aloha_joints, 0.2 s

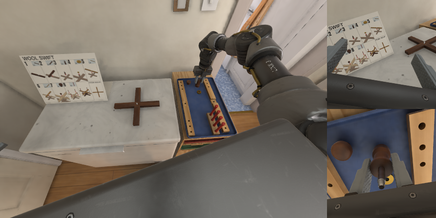R joints 90 34 -124 50 -63 21 -54, 623 -469 903, 0 0 -100, -25 -97 0, 33. L joints -25 48 56 116 -57 29 -145, 410 480 1144, 77 -63 -8, -61 -68 -41, 110. Torso joints 805. Base. Head -19 57. Camera 116 -22 1487, 52 -18 -84, -32 -95 0
[-0.437, 0.839, 0.975, 2.017, -1.002, 0.506, -2.529, 1.00, 1.569, 0.598, -2.167, 0.871, -1.092, 0.367, -0.951, 0.30, 0.805, 0.000, 0.000, 0.000, -0.327, 0.994]

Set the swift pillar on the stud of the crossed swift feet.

[-0.439, 0.838, 0.978, 2.017, -1.003, 0.508, -2.530, 1.00, 1.624, 0.619, -2.152, 0.937, -1.137, 0.348, -0.932, 0.00, 0.805, 0.000, 0.000, 0.000, -0.327, 0.994]
